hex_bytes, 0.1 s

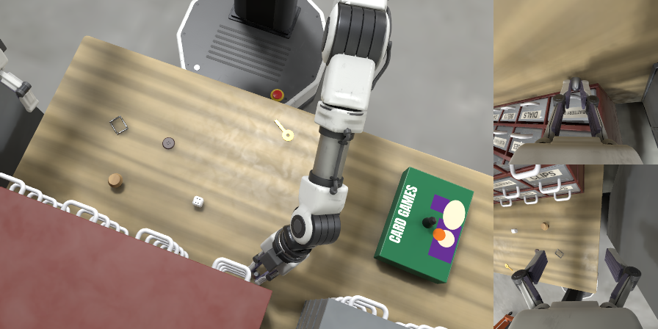R -434 892 364, 15 92 -36, -91 27 31, 96. L 27 1063 66, -42 85 -31, 59 0 -81, 16. Camera 1087, 0 96 26, 100 0 0

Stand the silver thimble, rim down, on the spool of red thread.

8008008008008008000007F57FA7AE800800800E2D
